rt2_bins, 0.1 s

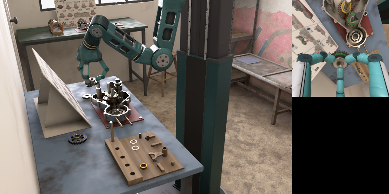R 340 -205 994, 1 0 -100, -15 99 0, 27, tips 0 -23 135, 19 11 135, -19 11 135. Base. Camera 933 766 1451, -61 -67 -43, -73 68 -3

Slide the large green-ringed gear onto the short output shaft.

0 112 118 127 128 128 117 233 128 128 128 128 128 128 128 128 128 128 128 128
